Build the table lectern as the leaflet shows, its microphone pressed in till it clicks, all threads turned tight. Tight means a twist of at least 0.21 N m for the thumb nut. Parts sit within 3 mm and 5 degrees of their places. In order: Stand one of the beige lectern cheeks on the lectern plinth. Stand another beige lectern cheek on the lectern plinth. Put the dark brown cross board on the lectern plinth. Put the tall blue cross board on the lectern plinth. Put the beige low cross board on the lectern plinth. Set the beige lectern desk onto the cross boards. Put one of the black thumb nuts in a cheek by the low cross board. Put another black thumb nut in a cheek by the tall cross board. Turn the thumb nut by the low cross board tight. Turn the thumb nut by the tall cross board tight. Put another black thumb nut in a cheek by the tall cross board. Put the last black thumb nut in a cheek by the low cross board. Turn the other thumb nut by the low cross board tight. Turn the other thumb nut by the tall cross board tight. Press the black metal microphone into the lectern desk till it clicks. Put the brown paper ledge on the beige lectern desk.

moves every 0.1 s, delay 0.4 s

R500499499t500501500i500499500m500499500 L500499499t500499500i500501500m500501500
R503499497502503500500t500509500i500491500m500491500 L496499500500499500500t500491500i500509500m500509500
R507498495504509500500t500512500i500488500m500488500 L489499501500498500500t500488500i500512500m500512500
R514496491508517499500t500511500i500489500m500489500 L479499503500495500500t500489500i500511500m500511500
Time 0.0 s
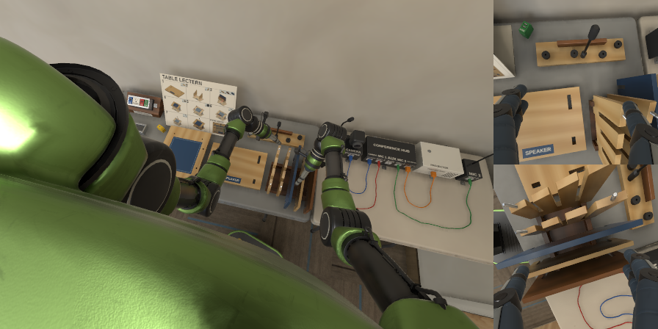C566 R564715341493599513544492589126t500425646i512574647m488574647e562639267 L521715382519593531591495459126t500575645i512426647m488426647e466651291

R521494487512526499500t500510499i500490499m500490499 L468499505500492500500t500489500i500511500m500511500
R525494485515532499500t500511500i500489500m500489500 L457498507500490500500t500489500i500511500m500511500
R526494484516534499500t500511500i500489500m500489500 L447499509501488500500t500489500i500511500m500511500
R523494486514531500500t500512500i500488500m500488500 L441499511501486500500t500489500i500511500m500511500
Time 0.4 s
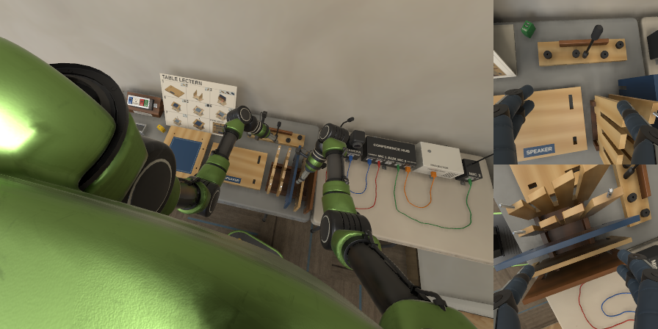C566 R566715340495598517552488584108t500437646i512562647m488562647e563642262 L518715382518593531592495461109t500564646i512438647m488438647e465651290

R519495489512525500500t500511500i500489500m500489500 L438499512500485501500t500489500i500511500m500511500
R517496491511522501500t500511500i500489500m500489500 L436499513500485501500t500489500i500511500m500511500
R518496490511524502500t500511500i500488500m500488500 L436499513500485501500t500489500i500511500m500511500
R520495489512526503500t500512500i500488500m500488500 L436499513500485500500t500489500i500512500m500512500
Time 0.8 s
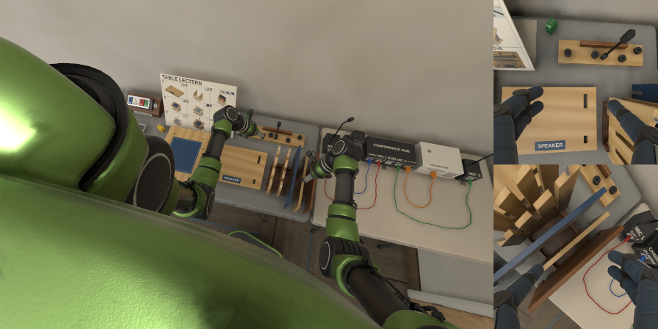C566 R574713337505594532577476559086t500448646i512551647m488551647e563648248 L503715386515593533596494471086t500552646i512449647m488449647e462652288

R520495488513527504500t500512500i500488500m500488500 L437499512500484500500t500488500i500512500m500512500
R518495489512525503500t500512500i500488500m500488500 L437499511501484501500t500488500i500512500m500512500
R516496490511522503500t500513500i500487500m500487500 L438499511501485501500t500487500i500513500m500513500
R517496490512523504500t500506498i500495499m500495499 L442499511500486501500t500494499i500504499m500504499
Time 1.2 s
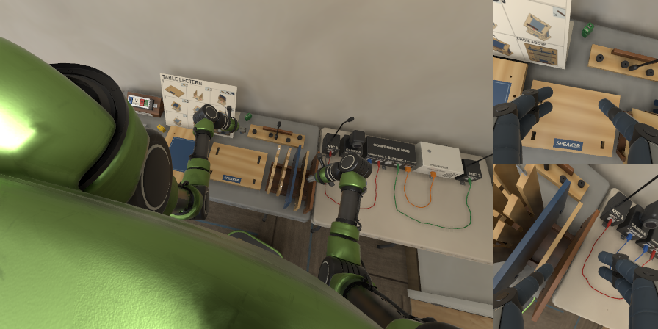C566 R582711334515589543592471526054t500463646i512535647m488535647e560652233 L479715391508593535599494491056t500537646i512464647m488464647e458652287

R521496489514528506500t500519493i500485495m500486495 L449499511500488501500t500482494i500514496m500514496
R524495488516532508500t500505499i500496499m500496499 L460498508500490501500t500496499i500503499m500503499
R526494487518533509500t500515494i500488496m500487496 L470499505500493501500t500485494i500513496m500513496
R523494487516529508500t500494503i500503502m500503502 L482498502500496500500t500505503i500499502m500499502
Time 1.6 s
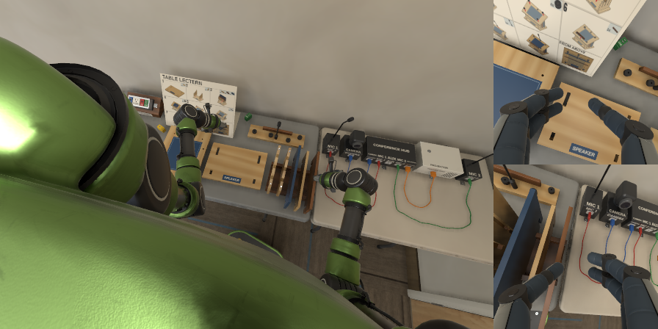C566 R588710331525583549596474495027t500477646i512522647m488522647e557653223 L457715396502593536599494509029t500523646i512477647m488477647e455652290

R518495489513523506500t500505499i500495499m500496499 L491499500500498500500t500493498i500506499m500506499
R512497493508515504500t500491504i500506503m500506503 L498499499t500508503i500495502m500495502
Lt500506502
hold
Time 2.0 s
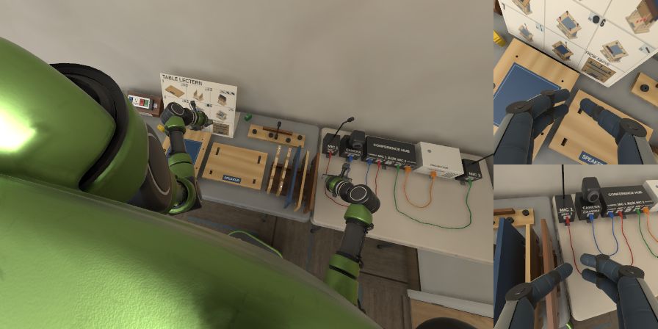C566 R597708327536577553589489456006t500489641i512513644m488512644e553653213 L445715398498593536598495519008t500512642i512486644m488486644e453651292

Lt500503501i500498501m500498501
L500499499
hold
hold
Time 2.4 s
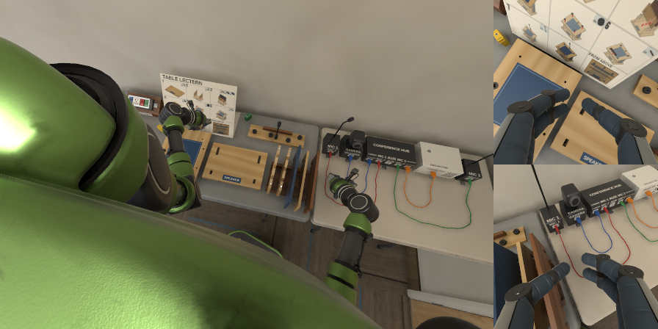C566 R600707326540574553583495444019t500481645i512518647m488518647e551653211 L444715398498593536598495520019t500519645i512482646m488482646e453651293

L500499498
R500499498 L500498497
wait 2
R500499498
L500499499
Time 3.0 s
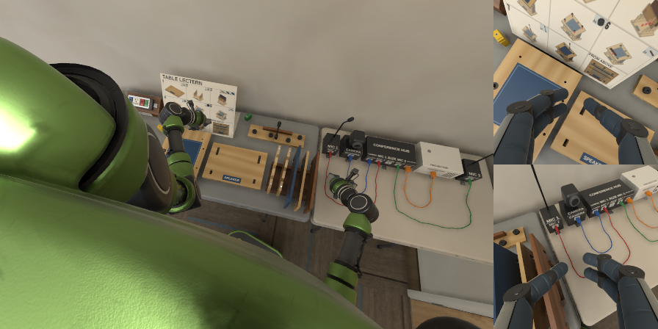C566 R600707326540574553583495444020t500481645i512518647m488518647e551653211 L444715398498593536598495520021t500520645i512482647m488482647e453651293

hold
B500501502
B497509512
B491521528
B486534545
B482543557
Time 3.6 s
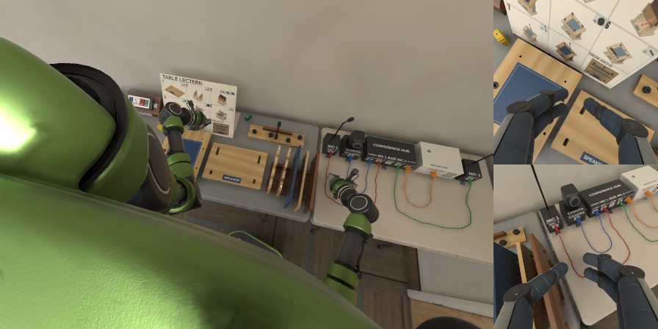C566 R600707325540574553583495444020t500481645i512518647m488518647e551653210 L444714398498593536598495520021t500520645i512482647m488482647e453651292

B480548563
B480546560
B484538551
B489526536
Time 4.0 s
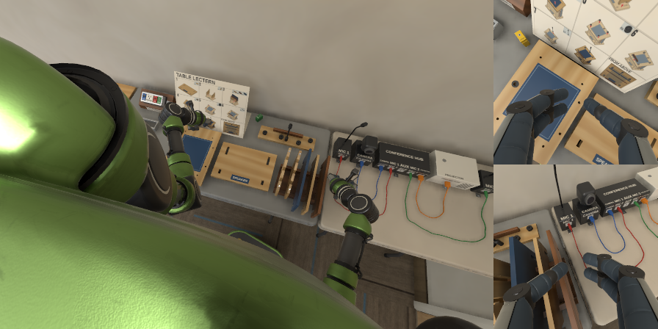C566 R598708326540575554583496444020t500481645i512518647m488518647e547653211 L442714398497593536598496520021t500520645i512482647m488482647e448651293

R509502496501500501500 B495512518
hold
hold
hold
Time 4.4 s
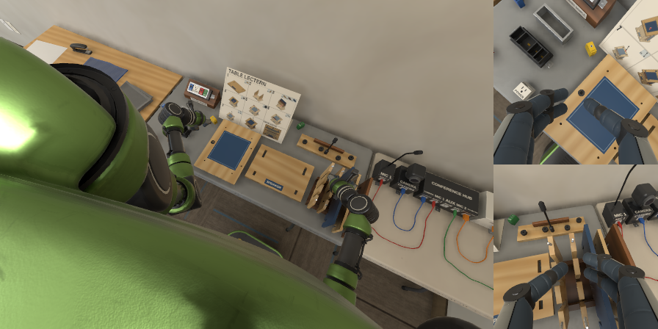C566 R602706324541574553583494444020t500481645i512518647m488518647e554653209 L446715397499593536598494520021t500520645i512482647m488482647e455651290

hold
hold
hold
hold
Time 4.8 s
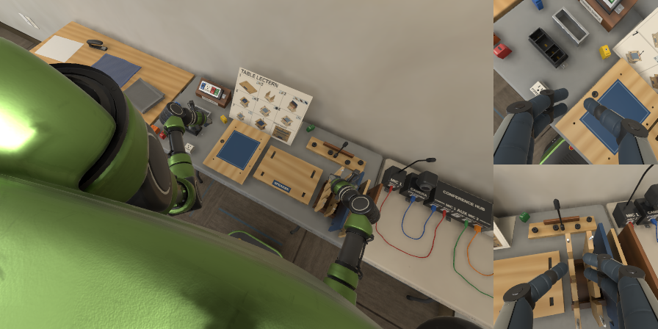C566 R600707325540574554583496444020t500481645i512518647m488518647e550653211 L444714398497593536598495520021t500520645i512482647m488482647e452651293

hold
hold
hold
hold
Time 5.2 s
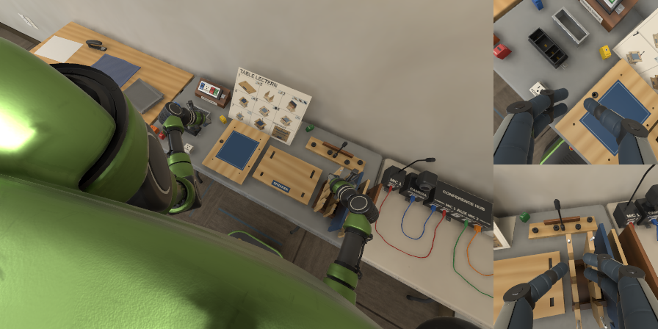C566 R600707325541574554583495444020t500481645i512518647m488518647e552653210 L445715398498593536598494520021t500520645i512482647m488482647e454651292

hold
R499501499 L499501499
R500507499e500507501 L500506499e500507500
R500516499e500516501 L501515499e500516500
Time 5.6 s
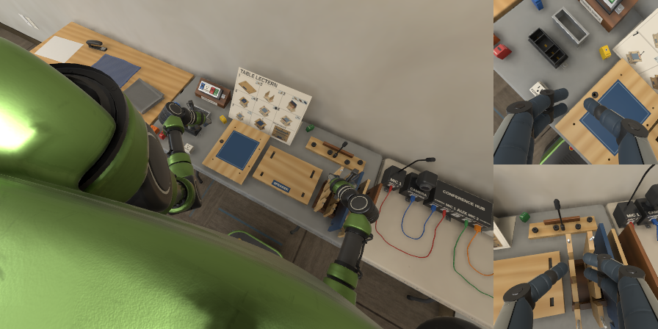C566 R600707325540574554583496444020t500481645i512518647m488518647e551653210 L444714398498593536598495520021t500520645i512482647m488482647e452651293

R501524499e500524501 L501524499e500524501
R501528499e500527501 L501528499e500526501
R500528499e500526501 L500528499e500526501
R500524498e500526500 L500523499e500526500
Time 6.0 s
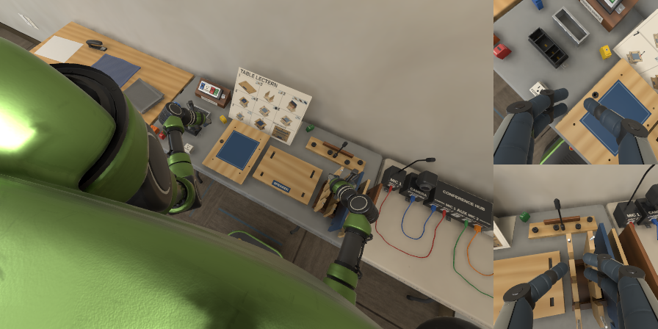C566 R600707325541574554583495444020t500481645i512518647m488518647e551654210 L444715398498593536598495520021t500520645i512482647m488482647e453652293

R499515498e500520500 L499515498e500520499
hold
R500501499
L500499499
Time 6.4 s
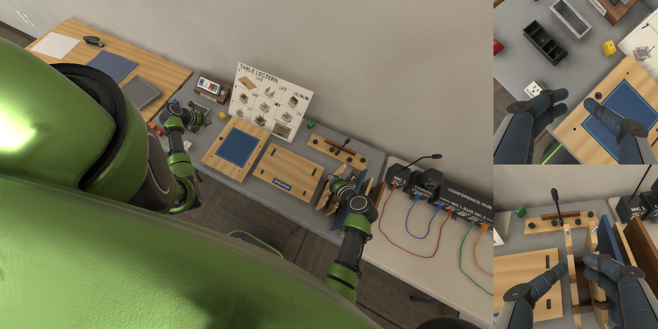C566 R600708325541574554583495444020t500481645i512518647m488518647e551654210 L444716398498593536598495520021t500520645i512482647m488482647e453652293

hold
hold
hold
R501505501
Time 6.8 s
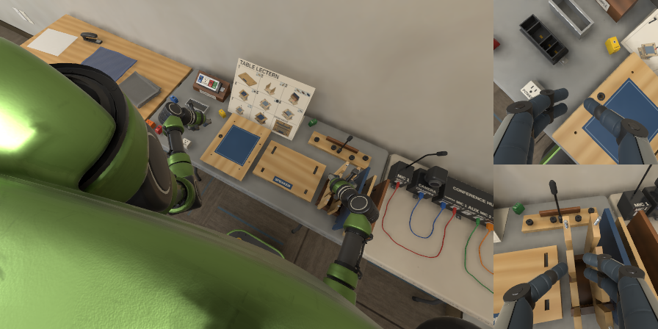C566 R600707325541574554583495444020t500481645i512518647m488518647e551653210 L444714398498593536598495520021t500520645i512482647m488482647e453651292

R501510504
R501517507500499500500
R501521509
R501521509
R500518506
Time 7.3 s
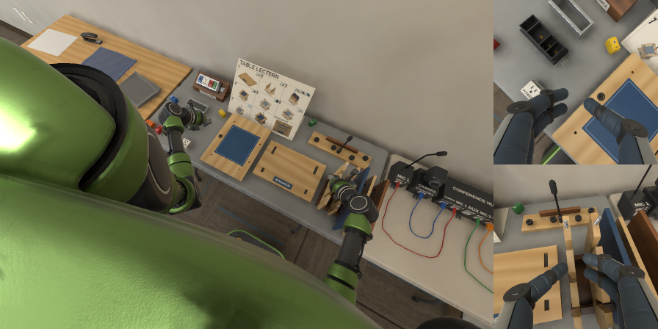C566 R600708326541574554583495444020t500481645i512518647m488518647e552653211 L444714398498593536598495520021t500520645i512482647m488482647e453651292

R500510503
hold
hold
R500500499
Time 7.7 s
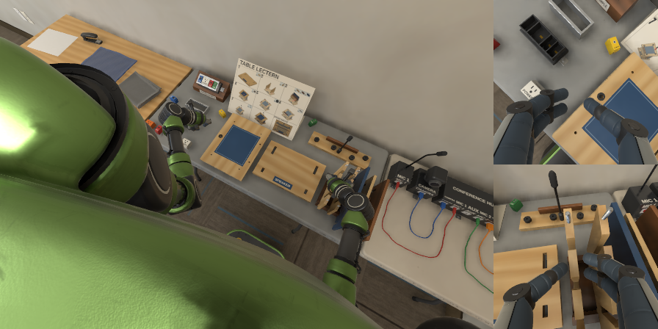C566 R600715329540574554583495445020t500481645i512518647m488518647e554654215 L444714398498593536598495520021t500520645i512482647m488482647e453651292

hold
Rt500503500i500496500m500496500
Rt500504500i500495500m500495500
Rt500504500i500495500m500495500
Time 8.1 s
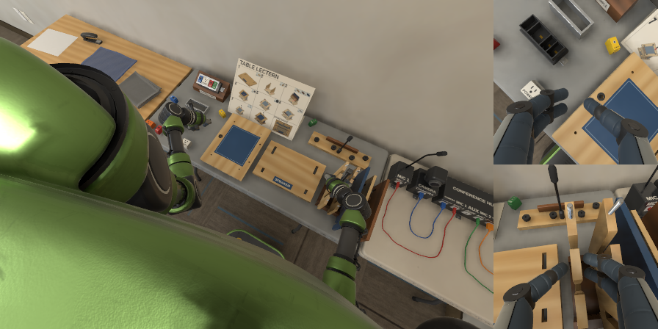C566 R600717330540574554583495445020t500481645i512518647m488518647e554654215 L444714398498593536598495520021t500520645i512482647m488482647e453651292

Rt500504500i500495500m500495500
Rt500504500i500495500m500495500
Rt500504500
Rt500513494i500490495m500489495
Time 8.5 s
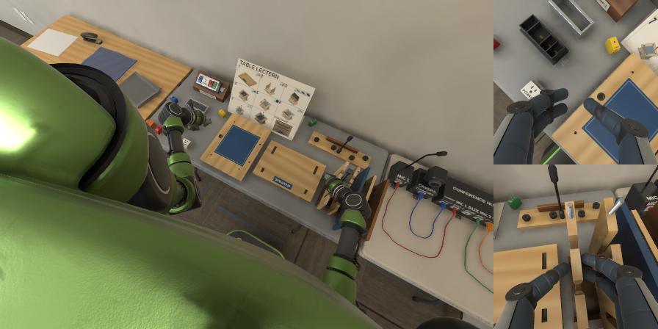C566 R600717330540574554583495445013t500484645i512514647m488514647e554654215 L444715398498593536598495520021t500520645i512482647m488482647e453651292

Rt500525485i500480489m500480489
R500498499t500528483i500478488m500477488
R500492499t500525485m500478489
R499483500t500530481i500474486m500473486
R495472502t500531479i500473485m500472484
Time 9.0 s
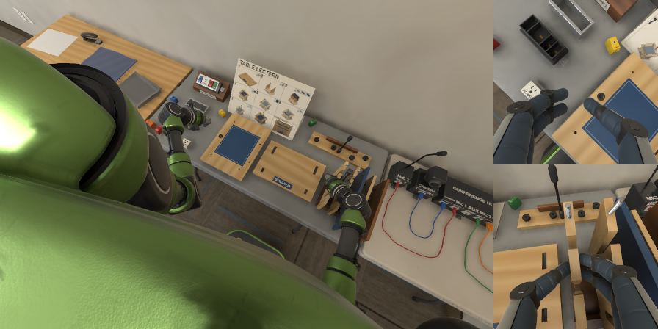C566 R600717330540574554583495445007t500487645i512511647m488511647e554654216 L444714398498593536598495520021t500520645i512482647m488482647e453651292

R489463506t500532479
R477466514
R464474523500499500500
R453486530i500472484m500471483
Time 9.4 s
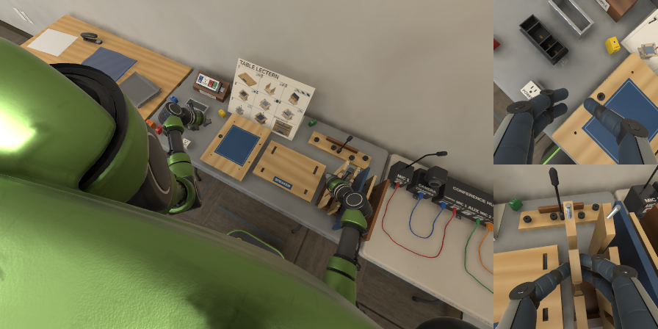C566 R600713330540574554583495445005t500488644i512511646m488511646e553654215 L444714398498593536598495520021t500520645i512482647m488482647e453651292

R446493535
R443498537501499500500
R442498538
R442499537501498501500
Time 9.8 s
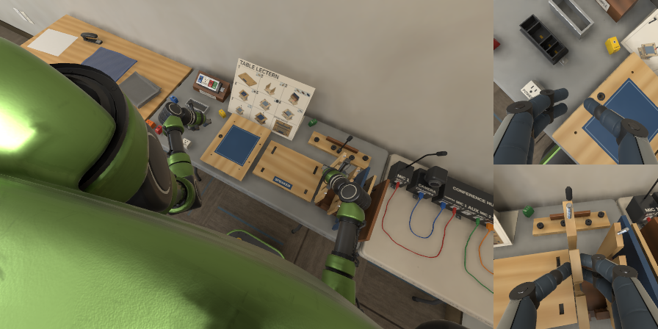C566 R589703337540574554583495445005t500489644i512511646m488511646e554654216 L444714398498593536598495520021t500520645i512482647m488482647e453651292

R442498537
R442498537
R442498537
R442499536500499500500
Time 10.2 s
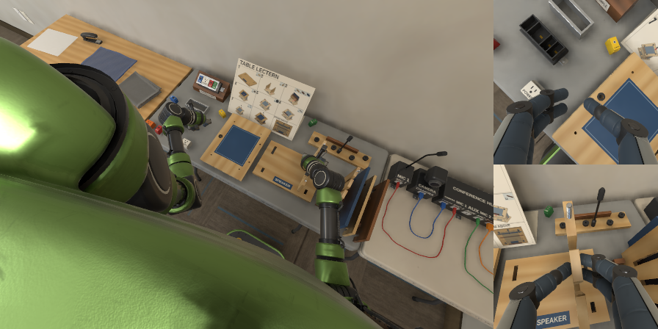C566 R569703350540574554584495446005t500489644i512511646m488511646e555653224 L444715398498593536598495520021t500520645i512482647m488482647e453651292

R444500536500498500500
R449504532
R458510526
R472514516
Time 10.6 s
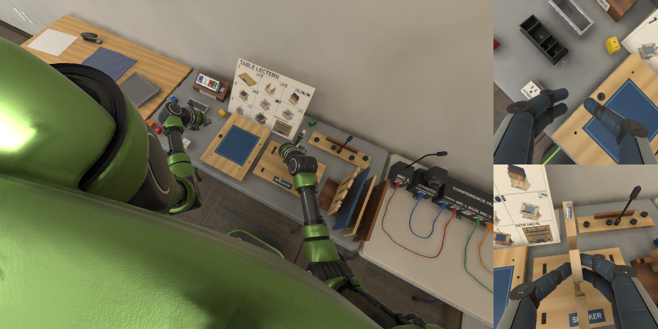C566 R549703364539574555584495446005t500489644i512511646m488511646e552651238 L444715398498593536598495520021t500520645i512482647m488482647e453651292

R485515508
R494511502
hold
hold
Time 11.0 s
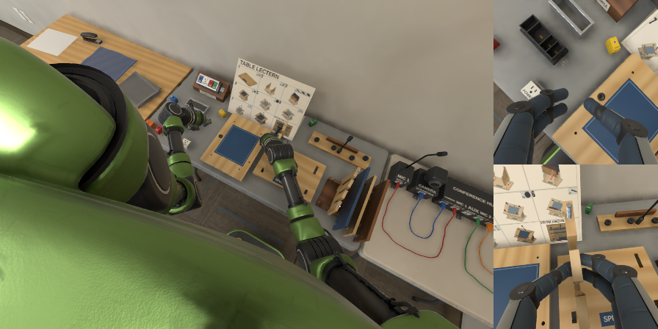C566 R534706374539574555585495447005t500489644i512511646m488511646e547647251 L444715398498593536598495520021t500520645i512482647m488482647e453651292

hold
hold
R501501499
R501503499499501500500
